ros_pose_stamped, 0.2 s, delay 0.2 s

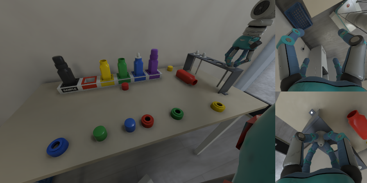R 234 -717 159, 1 -1 -100, 95 -32 2, 20, tips 0 -17 121, 17 0 121, 0 16 121, -17 0 121. L 349 327 326, -1 1 -100, 0 -100 -1, 100, tips 0 57 123, 57 0 123, 0 -57 123, -57 0 123. Base. Head -36 38. Camera 146 -51 338, 64 -46 -62, -59 -81 0
right_pose: {position: {x: 0.2337, y: -0.7167, z: 0.1594}, orientation: {x: 0.813, y: 0.582, z: 0.002, w: 0.008}}
right_gripper: {position: 0.0196}
right_thumb: {thumb_x: 0.0000, thumb_y: -0.0173, thumb_z: 0.1213}
right_index: {index_x: 0.0166, index_y: 0.0000, index_z: 0.1213}
right_middle: {middle_x: 0.0000, middle_y: 0.0157, middle_z: 0.1208}
right_ring: {ring_x: -0.0170, ring_y: 0.0000, ring_z: 0.1212}
left_pose: {position: {x: 0.3490, y: 0.3270, z: 0.3258}, orientation: {x: -1.000, y: 0.000, z: 0.004, w: 0.004}}
left_gripper: {position: 0.1001}
left_thumb: {thumb_x: 0.0000, thumb_y: 0.0567, thumb_z: 0.1231}
left_index: {index_x: 0.0568, index_y: 0.0000, index_z: 0.1232}
left_middle: {middle_x: 0.0000, middle_y: -0.0567, middle_z: 0.1232}
left_ring: {ring_x: -0.0567, ring_y: 0.0000, ring_z: 0.1232}
base: {forward: 0.0000, left: 0.0000, turn_left: 0.000}
head: {pan: -0.627, tilt: 0.664}

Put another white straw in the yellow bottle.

right_pose: {position: {x: 0.2336, y: -0.7162, z: 0.1590}, orientation: {x: 0.813, y: 0.583, z: 0.002, w: 0.009}}
right_gripper: {position: 0.0158}
right_thumb: {thumb_x: 0.0000, thumb_y: -0.0148, thumb_z: 0.1227}
right_index: {index_x: 0.0140, index_y: 0.0000, index_z: 0.1231}
right_middle: {middle_x: 0.0000, middle_y: 0.0149, middle_z: 0.1229}
right_ring: {ring_x: -0.0145, ring_y: 0.0000, ring_z: 0.1231}
left_pose: {position: {x: 0.3492, y: 0.3270, z: 0.3257}, orientation: {x: -1.000, y: 0.000, z: 0.004, w: 0.004}}
left_gripper: {position: 0.1004}
left_thumb: {thumb_x: 0.0000, thumb_y: 0.0569, thumb_z: 0.1231}
left_index: {index_x: 0.0571, index_y: 0.0000, index_z: 0.1226}
left_middle: {middle_x: 0.0000, middle_y: -0.0571, middle_z: 0.1226}
left_ring: {ring_x: -0.0571, ring_y: 0.0000, ring_z: 0.1226}
head: {pan: -0.626, tilt: 0.661}
